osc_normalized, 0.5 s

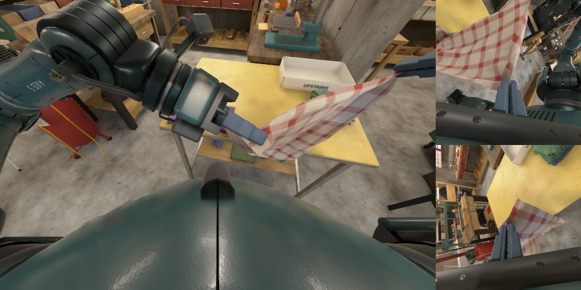R 356 -323 1197, 77 27 -58, -34 -59 -73, 2. L 243 -57 1152, -11 -84 -53, -75 -28 60, 3. Base. Head 0 54. Camera 102 0 1324, 58 0 -81, 0 -100 0

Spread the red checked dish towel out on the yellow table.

[0.205, -0.399, -0.044, -0.142, -0.039, 0.072, 1.00, 0.036, -0.491, -0.046, 0.003, 0.021, 0.138, 0.92, 0.000, 0.000, 0.000, 0.000, 0.000]
